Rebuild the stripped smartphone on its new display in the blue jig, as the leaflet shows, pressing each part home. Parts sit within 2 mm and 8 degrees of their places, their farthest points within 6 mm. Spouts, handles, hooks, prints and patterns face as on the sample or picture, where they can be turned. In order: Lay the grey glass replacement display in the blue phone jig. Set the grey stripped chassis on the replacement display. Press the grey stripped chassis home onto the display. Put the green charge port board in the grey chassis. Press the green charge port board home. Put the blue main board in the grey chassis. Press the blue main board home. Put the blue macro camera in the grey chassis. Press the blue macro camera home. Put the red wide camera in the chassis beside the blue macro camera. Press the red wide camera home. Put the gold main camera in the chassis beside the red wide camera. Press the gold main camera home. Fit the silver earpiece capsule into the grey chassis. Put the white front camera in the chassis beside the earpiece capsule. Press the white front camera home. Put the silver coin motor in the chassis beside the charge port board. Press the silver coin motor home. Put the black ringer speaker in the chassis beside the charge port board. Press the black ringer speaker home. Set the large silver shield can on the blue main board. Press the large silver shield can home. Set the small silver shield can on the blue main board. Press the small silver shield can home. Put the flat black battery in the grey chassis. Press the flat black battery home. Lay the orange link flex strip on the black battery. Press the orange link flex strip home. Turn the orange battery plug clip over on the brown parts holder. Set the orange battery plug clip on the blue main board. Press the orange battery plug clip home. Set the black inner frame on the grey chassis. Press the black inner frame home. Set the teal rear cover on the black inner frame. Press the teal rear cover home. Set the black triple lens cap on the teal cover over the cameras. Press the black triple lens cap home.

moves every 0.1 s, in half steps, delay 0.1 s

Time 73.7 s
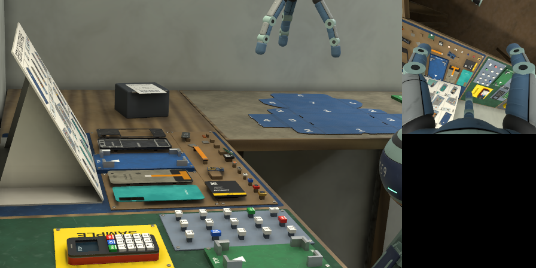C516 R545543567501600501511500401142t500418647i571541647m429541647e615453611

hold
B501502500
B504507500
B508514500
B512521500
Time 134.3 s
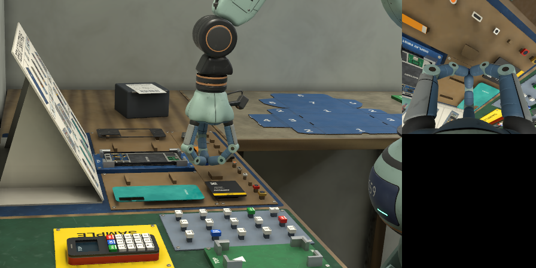C516 R505603564500600500522500403006t500490632i509505632m490505632e561472573

R389500531
R391500530
R395500529
R407500526
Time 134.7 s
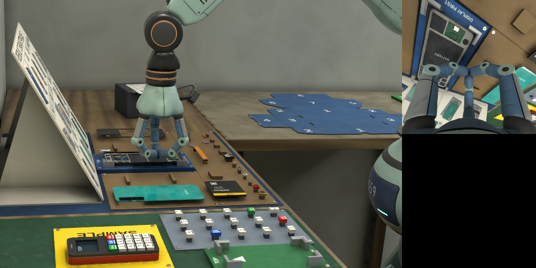C516 R481603571501600500522500403006t500490632i509506632m490505632e550484576

R432502520i499500499m502500499
R457502511501498502500
R482500505
R496500500i499499499m501499499
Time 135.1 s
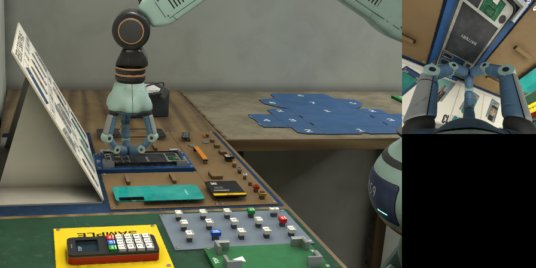C516 R468603574501600501523501403006t500490632i509506632m490506632e542494578

hold
hold
hold
hold
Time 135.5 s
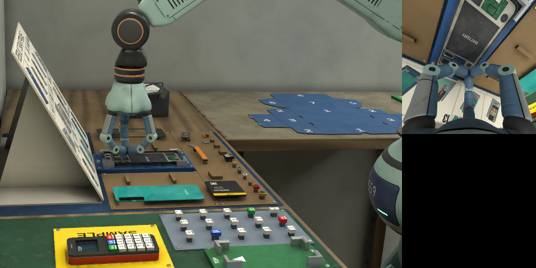C516 R467603574500600501523501403006t500490632i509505632m490505632e542495578

hold
R501504502
R501510502
R500516500
R500516500
R500512500
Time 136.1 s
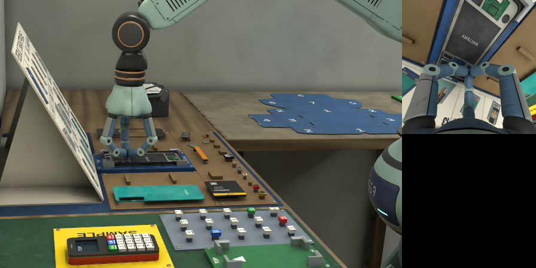C516 R468605574500600501523501403006t500490632i509505632m490505632e541496578

R500508500
R500506500
Rm501500500
hold
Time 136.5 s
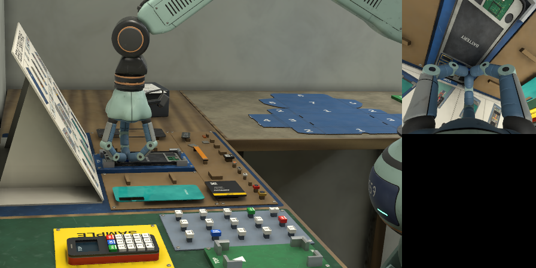C516 R468607574500600501523501403006t500490632i509505632m490505632e540497578

hold
Ri499500500
Ri500500501m500500499
Rt500498500i502501500m498501500
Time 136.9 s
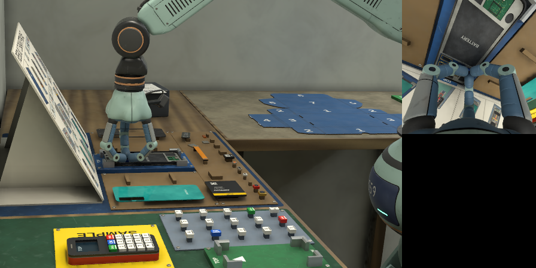C516 R468607574500600501523501403006t500490632i509506632m490506632e540497578

Rt500497500i503502500m497501500
Rt500496500m498501500
Ri502501500
Rm499501500
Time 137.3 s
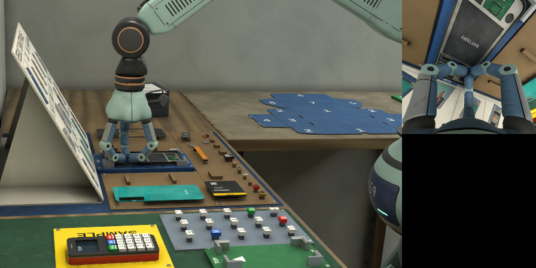C516 R468607574500600501523501403011t500487632i512507632m488507632e541497578

hold
hold
R500484500t500488501i511506500m489506500
R501468502499500498500t500480505i521512508m479512508
R505468504501502497500t500476511i525515514m475515514
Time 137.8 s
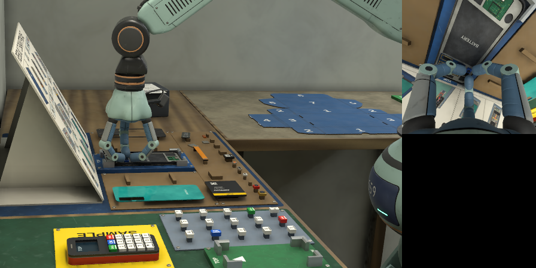C516 R468606574500600501523501403017t500483632i514508632m486508632e541496578

R511478510504502495500t500480513
R520482520510500489500t500488509
R530484528514500484500
R529490527515502486500i501500501m499500501
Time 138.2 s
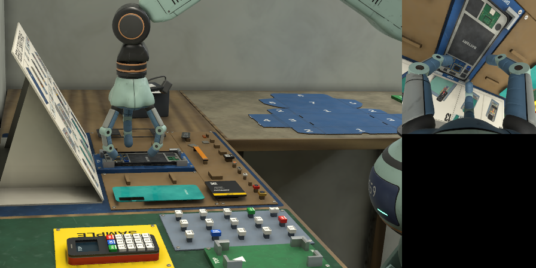C516 R471599578506600505523504403073t500456646i539523646m461523646e543493579

R523496521511502488500
R512500511t500498499
R503500505503500498500t500499500
R501500502502500499500t500499500
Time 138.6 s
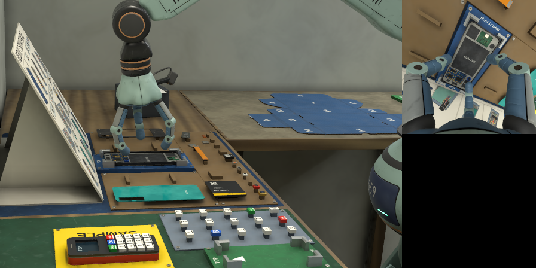C516 R475598582513598512522509403075t500455646i539523647m460523647e543493579

hold
hold
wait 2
R497506499
R497510499499498498500
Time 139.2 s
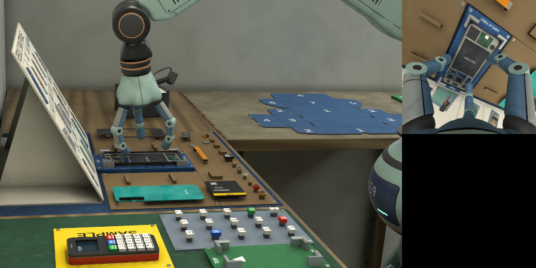C516 R475599582513598512522509403075t500455646i539523647m460523647e542494579

R500510500
R500508500
R500508500
R500510500
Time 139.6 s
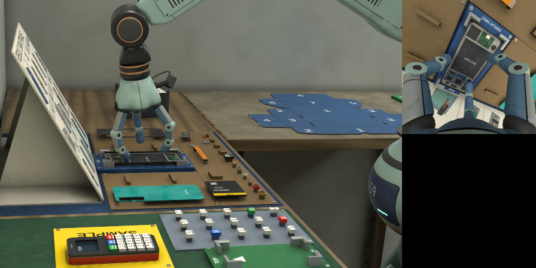C516 R475601582514598512523508403075t500455646i539523647m461523647e541495579

R500516500
R501524502502500499500
R502530503
R504534502m496501502
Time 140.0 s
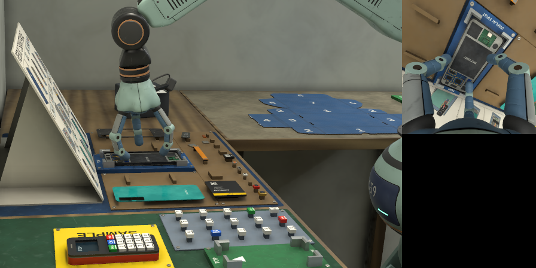C516 R474602581512599511523508403072t500455646i539523647m464522644e541495579

R505534504
Rm493502505
Rm491503506
Rm490503507
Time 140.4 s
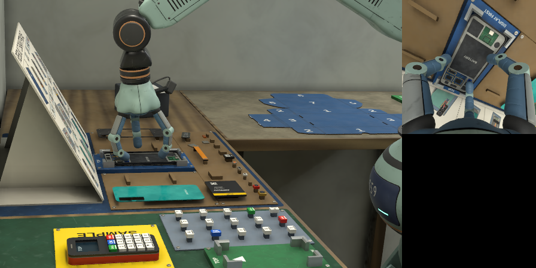C516 R474603581510599510523507403071t500455646i539523647m466521642e541495579

R508518505m489504507
R508508505m487504507
R505498504m487504506
R504490502m488504504
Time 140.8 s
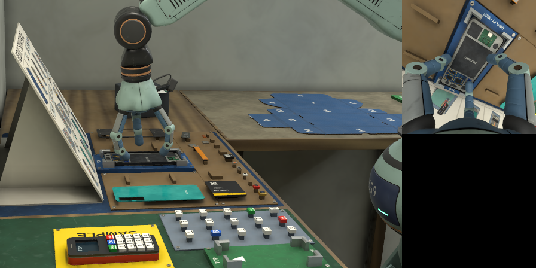C516 R475601582511599510523507403074t500455646i539523647m463522647e542494579

R500488500m489503502
R499488498m494502500
R500492500m505498497
Rm508497497
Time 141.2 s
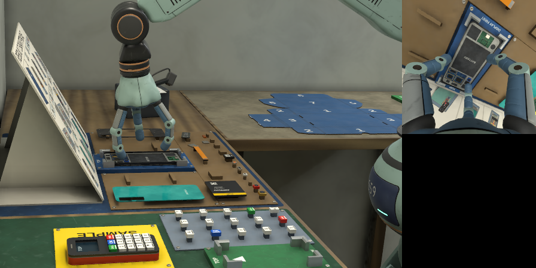C516 R475599582514598512523509403080t500455646i539523647m453525649e542494579

hold
Rm503499499
hold
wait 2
R512500492t500508494i490494487m511494488
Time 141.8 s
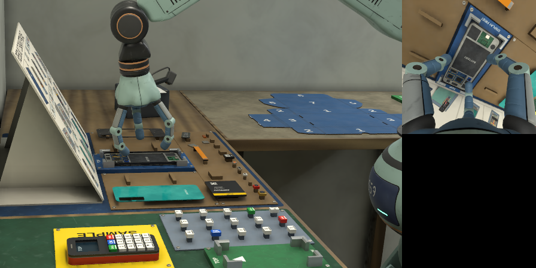C516 R475599582514598512523509403075t500455646i539523647m460523647e542494579

R528500484498500501500t500512489
R552500469496500505500t500513487i490494488m511494488
R572502456494500506500t500510492i491495495m509495494
R588502448494500506500t500506496i490494498m509495497
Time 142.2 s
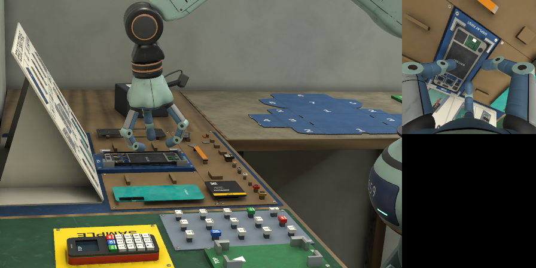C516 R483599577511599510523508403048t500468635i528516634m472516635e546489577

R595502444494500506500i491495499m509495499
R598500442493502504500t500503499i490494499m511494499
R596502443493502504500t500505500i495497500m505498500
R596502443493500504500t500507500i496498500m505498500
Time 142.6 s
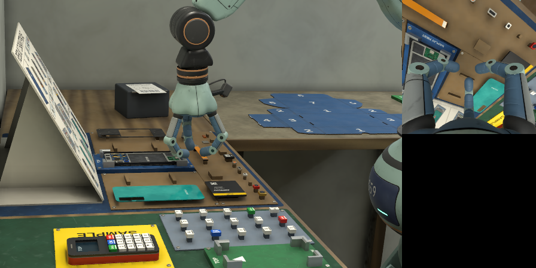C516 R504599564507600506522505403028t500473633i517510633m483509633e558476573

R596502443493500504500t500503499i497498498m503498498
R590502444493500504500t500511494i485491489m515491489
R582502450495500503500t500504500i498499500m501499500
R562508463497500502500t500503502
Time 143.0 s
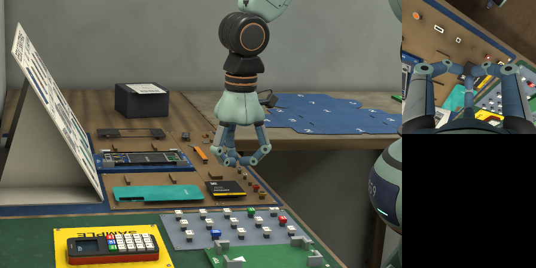C516 R524600552502600502522502402008t500482630i508504628m492505628e569467569

R540514477t500501503
R518516491497500499500t500507496i492496494m508495494
R505514497t500501499i501500500m501500500
R500510500t500500501i503501502m498501502
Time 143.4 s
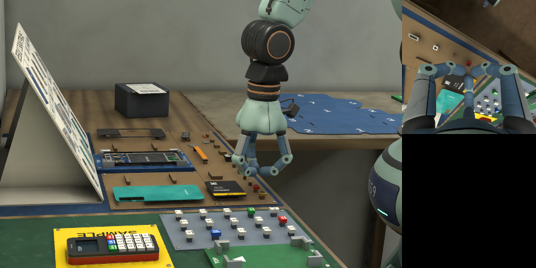C516 R531603548501600500522500402004t500487630i507504629m492504629e572466567

hold
Ri503502502
hold
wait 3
R500506500
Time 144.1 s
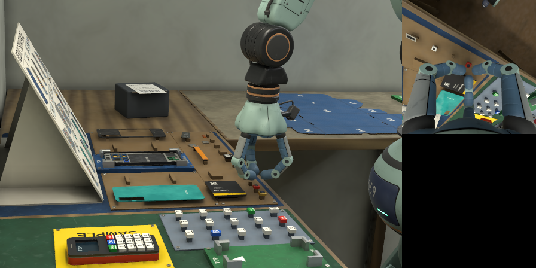C516 R531603548501600500522500402014t500485633i513507633m487507633e571466567

R501512502501500502500
R501514502
R501514502
R500514500
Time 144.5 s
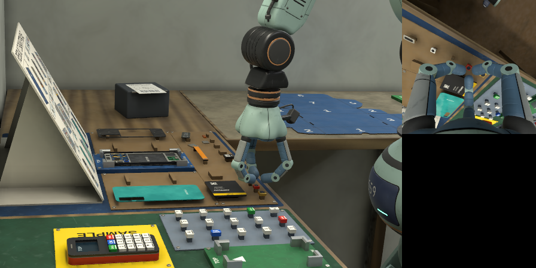C516 R531605548501600501522501402014t500485633i513507633m487507633e570467566

R500512500
R500508500
R500504500
hold
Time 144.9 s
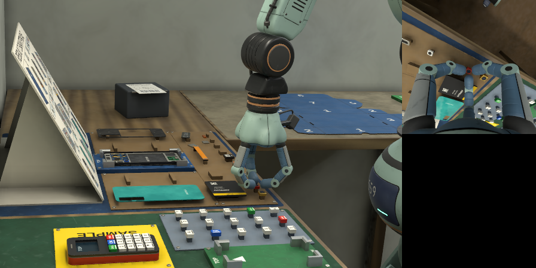C516 R531608548501600501522501402014t500485633i513507633m487507633e568469565

hold
Rt500505500i496498500m505498500
hold
Rt500505500i496498500m505497500
Rt500500499i499500500m501499499
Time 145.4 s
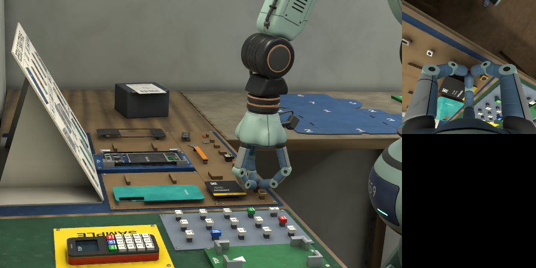C516 R531608548500600501522501402008t500489633i511506633m490506633e568469565

R500502500t500501499i498499498m502499498
hold
hold
hold
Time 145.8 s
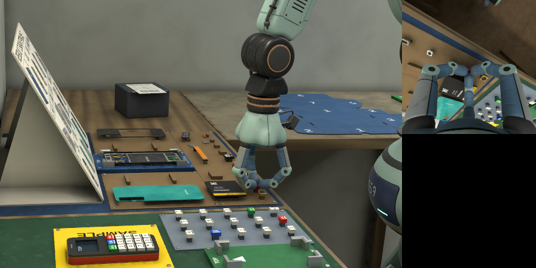C516 R531608548500600501522501402008t500489633i511506633m490506633e568469565

R500492500
R500484500
R494476502
R484476505502500499500
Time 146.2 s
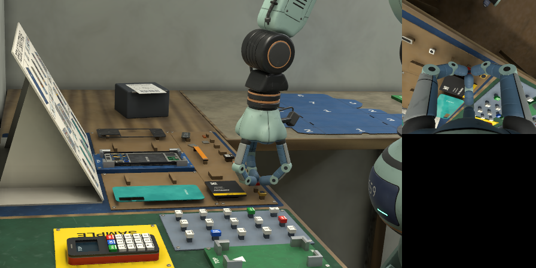C516 R531605548500600501522501402008t500489633i511506633m490506633e570467566

R464484514
R441492523
R418498531
R403500538
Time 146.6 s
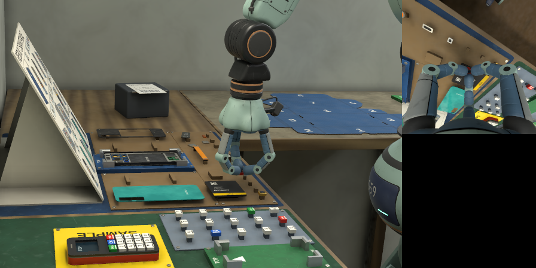C516 R521602552501600501522501402008t500489633i511506633m490506633e569468568

R396500541
R396500541501500502500
R396500541
R396500541
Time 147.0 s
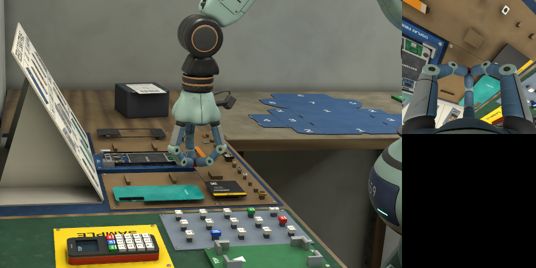C516 R499602561501600501522501402008t500489633i511506633m490506633e558476572

R396502541
R397502540
R405500537
R418500531
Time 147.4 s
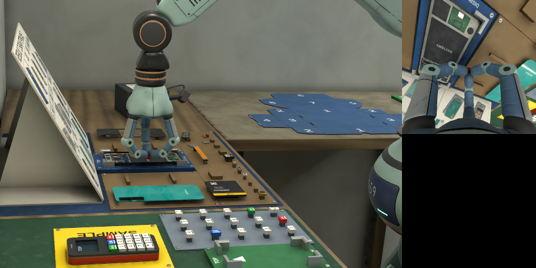C516 R474603571501600501522501402008t500489633i511506633m490506633e544491576

R443500522
R464500514
hold
R496500500
